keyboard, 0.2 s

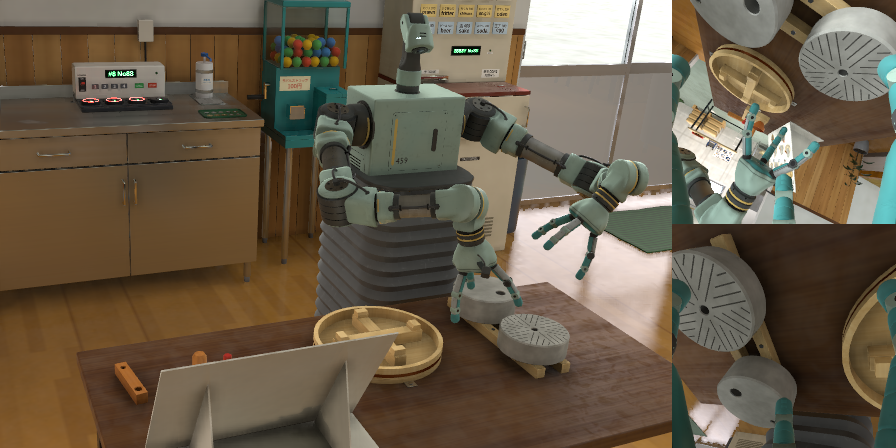R 375 794 1659, 27 96 5, -89 23 39, 142, tips 0 -82 147, 71 41 147, -71 41 147. L 566 725 1803, -62 77 -12, 78 60 -18, 142, tips 0 82 147, 71 -41 147, -71 -41 147. Base. Camera 958, 2 36 93, 100 -7 0

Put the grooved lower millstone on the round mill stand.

R> d24 f26 w1 i2 e6 j3 L> d7 f15 s7 k6 e10 l4
